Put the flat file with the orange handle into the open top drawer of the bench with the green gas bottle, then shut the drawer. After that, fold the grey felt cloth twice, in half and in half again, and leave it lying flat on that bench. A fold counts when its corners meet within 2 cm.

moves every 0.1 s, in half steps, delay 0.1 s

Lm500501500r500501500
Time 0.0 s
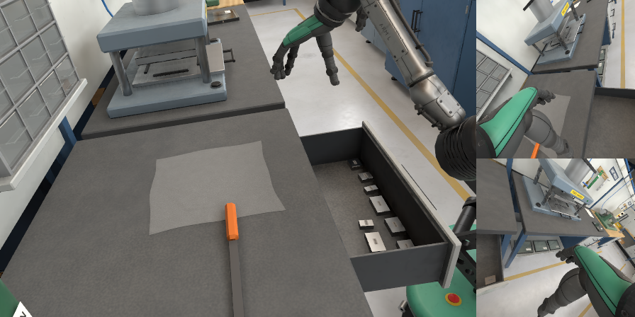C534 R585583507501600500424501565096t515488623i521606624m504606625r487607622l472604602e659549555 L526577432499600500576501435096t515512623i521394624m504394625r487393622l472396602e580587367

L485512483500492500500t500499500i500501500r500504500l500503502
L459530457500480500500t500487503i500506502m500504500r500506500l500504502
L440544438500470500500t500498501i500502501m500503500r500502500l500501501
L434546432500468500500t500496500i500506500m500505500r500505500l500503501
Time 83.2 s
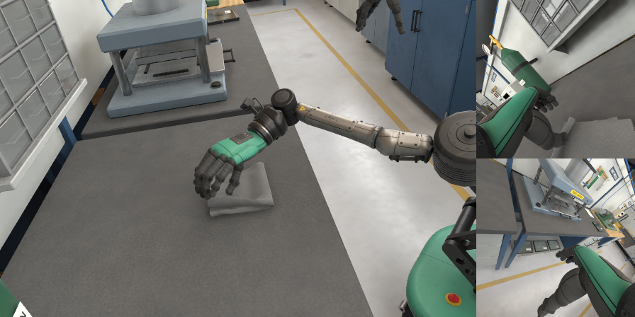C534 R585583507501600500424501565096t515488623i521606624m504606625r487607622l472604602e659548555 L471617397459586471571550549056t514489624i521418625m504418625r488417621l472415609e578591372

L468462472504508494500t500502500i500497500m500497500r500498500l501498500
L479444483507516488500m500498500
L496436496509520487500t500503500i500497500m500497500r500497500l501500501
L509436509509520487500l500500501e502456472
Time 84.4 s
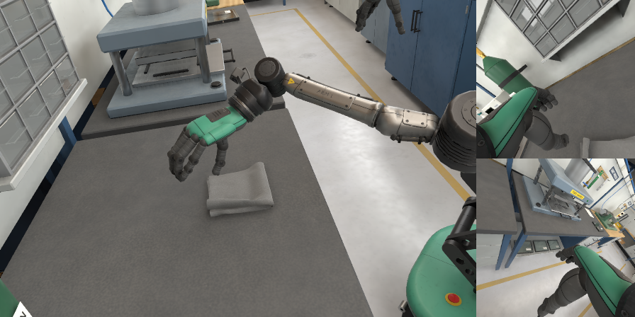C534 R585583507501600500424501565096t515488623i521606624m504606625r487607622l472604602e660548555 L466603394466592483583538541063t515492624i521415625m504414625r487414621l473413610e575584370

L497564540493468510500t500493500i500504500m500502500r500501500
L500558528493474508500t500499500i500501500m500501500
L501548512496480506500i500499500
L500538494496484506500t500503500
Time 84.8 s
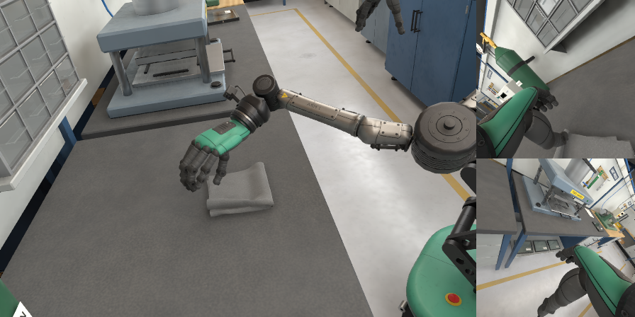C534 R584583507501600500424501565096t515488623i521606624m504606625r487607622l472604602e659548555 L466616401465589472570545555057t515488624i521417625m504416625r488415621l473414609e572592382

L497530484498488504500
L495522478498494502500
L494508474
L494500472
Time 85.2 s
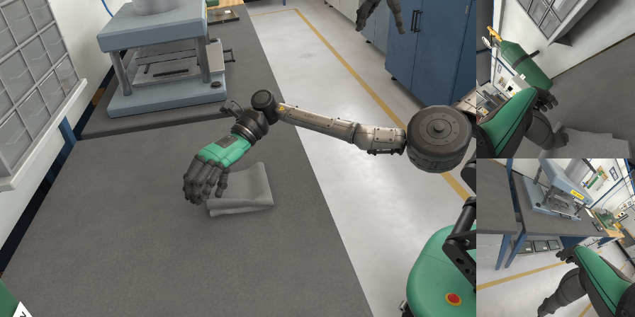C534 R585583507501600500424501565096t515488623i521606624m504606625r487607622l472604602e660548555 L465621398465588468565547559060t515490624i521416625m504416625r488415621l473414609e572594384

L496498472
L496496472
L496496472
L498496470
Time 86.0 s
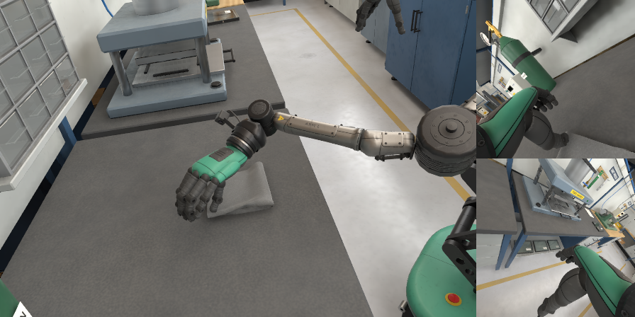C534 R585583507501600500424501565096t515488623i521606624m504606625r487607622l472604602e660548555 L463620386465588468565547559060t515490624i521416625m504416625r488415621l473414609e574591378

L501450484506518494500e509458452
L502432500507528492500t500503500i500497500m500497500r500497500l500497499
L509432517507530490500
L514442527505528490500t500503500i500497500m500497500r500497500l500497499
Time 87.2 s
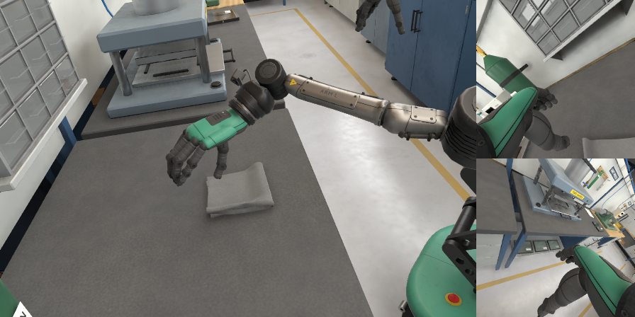C534 R585583507501600500424501565096t515488623i521606624m504606625r487607622l472604602e659548555 L466601390466593484584538538070t515496624i521411625m504411625r487410621l473408608e578577364

hold
hold
L518486503500504498500t500504500i500497500m500497500r500497500l500497499
L538474506500508498500t500503500l500498499
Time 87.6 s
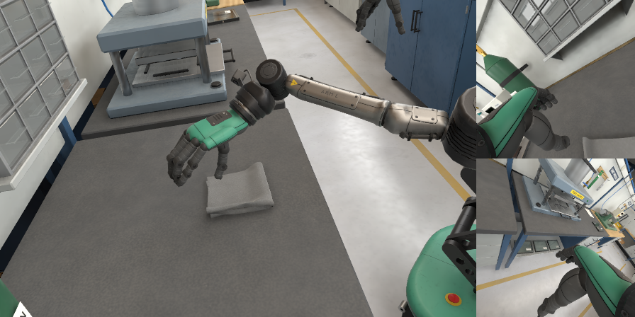C534 R585583507501600500424501565096t515488623i521606624m504606625r487607622l472604602e659548555 L467601390466593484584538538070t515496624i521411625m504411625r487410621l473408608e579576363

L548466507500510496500t500506500i500494500m500494500r500494500l500495498
L548466505502508496500t500502500i500498500m500497500r500497500l500498499
L548466507502510496500t500507500i499494500m500493500r500494500l500495498
L548468509500510496500t500503500i499497500m500497500r500497500l500498499
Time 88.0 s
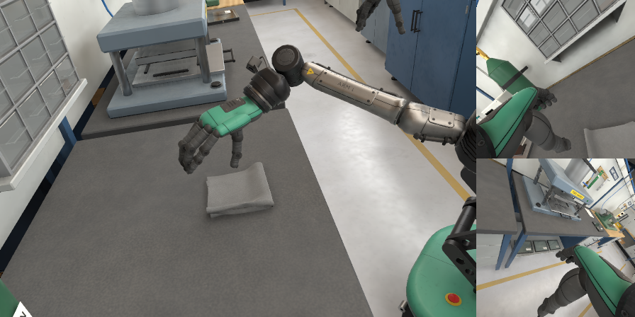C534 R585583507501600500424501565096t515488623i521606624m504606625r487607622l472604602e659548555 L475595391467593487587536534080t515501625i522406625m504405625r487405621l472404606e583580360

L548468507500510494500t500507499i500496501m500493500r500493500l500495497
L548466507502510494500t500503500i500497500m500497500r500497500l500497499
L548468507502510496500t500507499i500493499m500493500r500494500l499494497
L544470507500508496500r500495500l500497499
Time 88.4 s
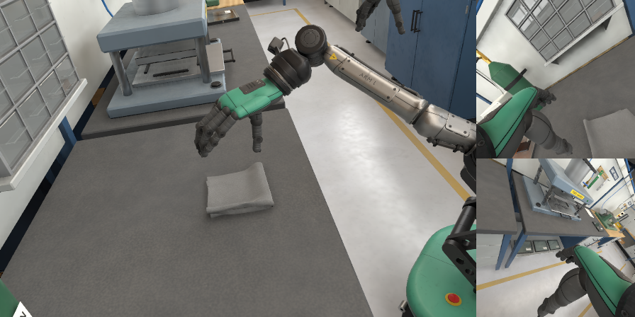C534 R585583507501600500424501565096t515488623i521606624m504606625r487607622l472604602e659548555 L486587393469594491591533527094t515508624i521400626m504399625r487398622l472399604e588587359

L528480504l500498499
L510492501500502498500
hold
hold
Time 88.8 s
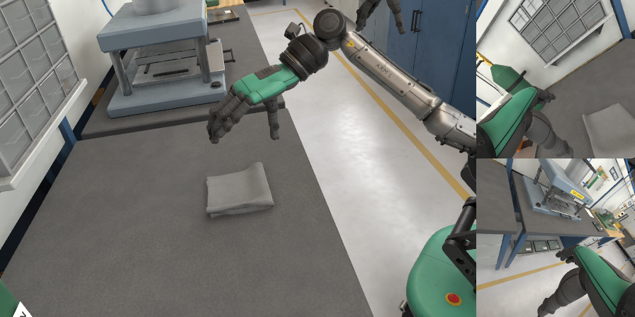C534 R585583507501600500424501565096t515488623i521606624m504606625r487607622l472604602e659548555 L491584394470595491592532524096t515512623i521396625m504394625r487393622l472396602e589588359

hold
hold
hold
hold
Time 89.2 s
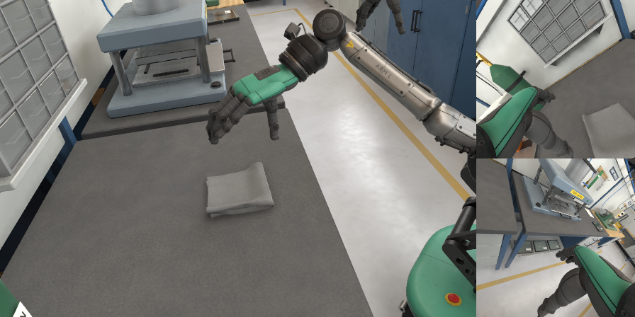C534 R585583507501600500424501565096t515488623i521606624m504606625r487607622l472604602e659548555 L491584393470595492592531524096t515512623i521396625m504394625r487393622l472396602e589588359

hold
hold
hold
hold
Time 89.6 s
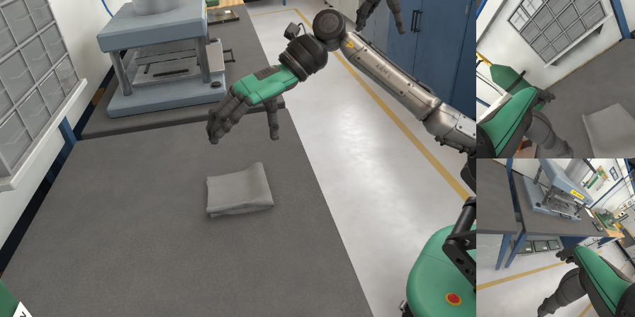C534 R585583507501600500424501565096t515488623i521606624m504606625r487607622l472604602e659548555 L491584393470595492592531524096t515512623i521396625m504394625r487393622l472396602e589588359

done
